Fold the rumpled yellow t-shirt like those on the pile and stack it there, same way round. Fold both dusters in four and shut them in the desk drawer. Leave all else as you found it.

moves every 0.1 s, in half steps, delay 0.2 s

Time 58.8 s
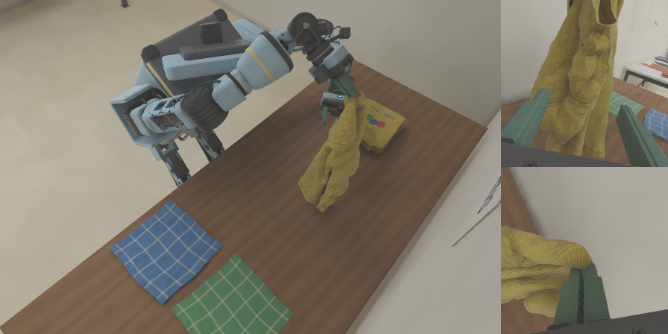C553 R576659422567556451533419451002e480666420 L581720456483500401401500517070e586719587

hold
L500500500
L500500498
L497500487
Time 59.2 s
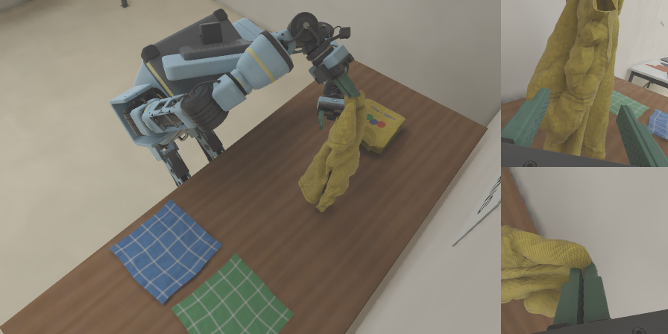C553 R577659422567556451533419451002e480666420 L580721455484500401401500516070e586720586

L496500472500500500497
L494500457
L492500447
L489500442
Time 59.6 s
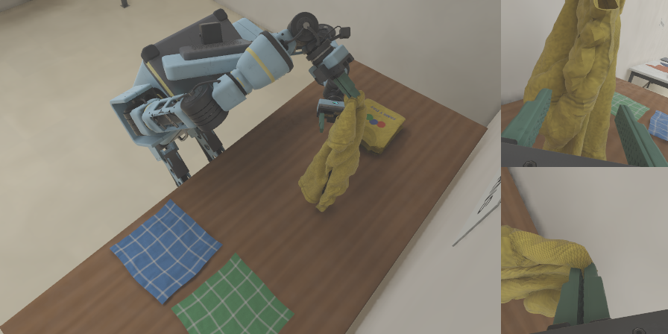C553 R577659422567556451533419451002e480666420 L579721448484500401401500516067e588720581

L491500444
L492500455
L495500468
L498500483
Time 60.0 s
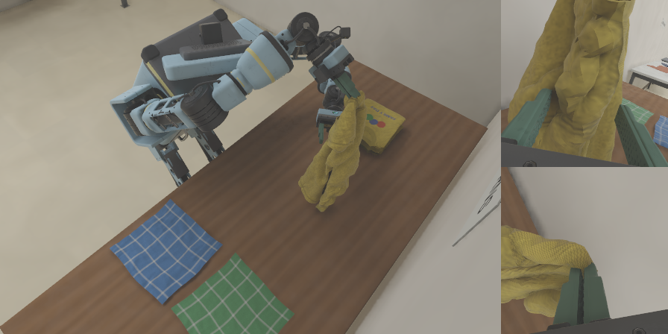C553 R577659422567556451533419451002e480666420 L577721437484500401401500516067e591721569

hold
hold
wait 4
L500500500500500500460
L500500500500500500460
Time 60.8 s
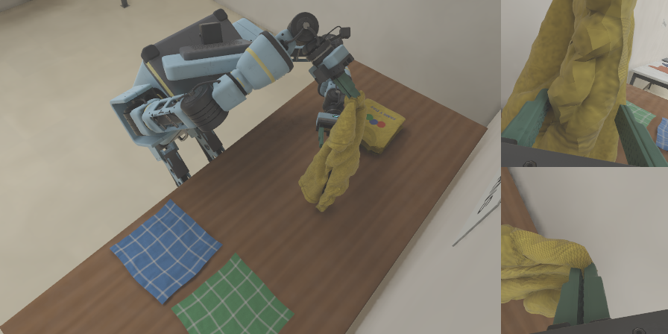C553 R577659422567556451533419451002e480666420 L577721435484500401401500516067e592721567

L500500500500500500460
L500500500500500500460
L500500500500500500490
L500500500500500500492
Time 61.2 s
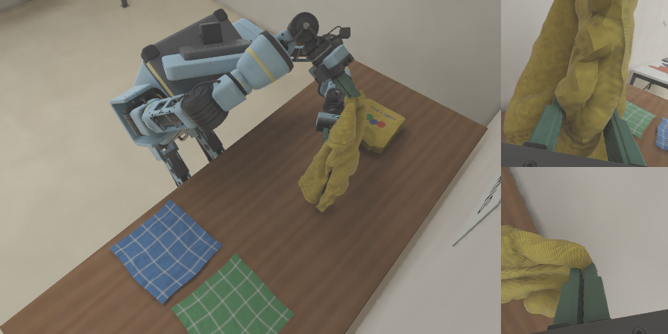C553 R577659422567556451533419451002e480666420 L577721435484500401401500516015e592721567

L500500500500500500495
hold
hold
hold
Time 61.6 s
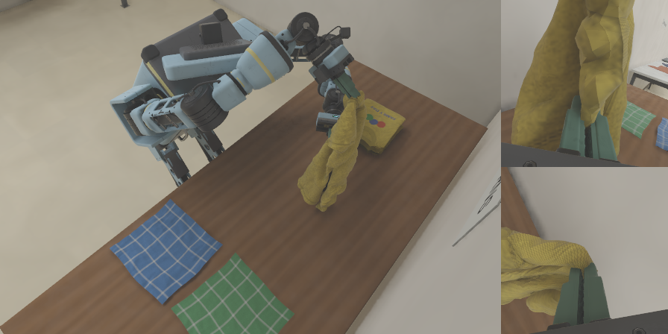C553 R577659422567556451533419451002e480666420 L577721435484500401401500516003e592721567

hold
hold
hold
hold
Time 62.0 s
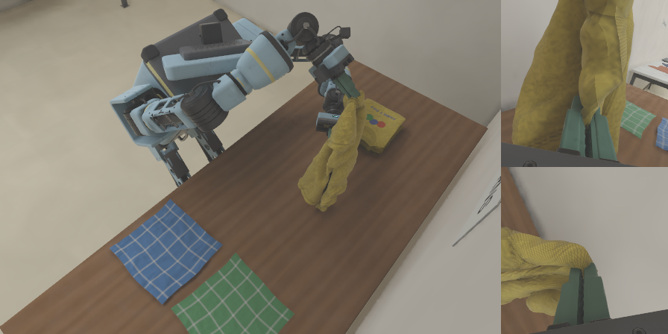C553 R577659422567556451533419451002e480666420 L577721435484500401401500516003e592721567

hold
hold
hold
hold
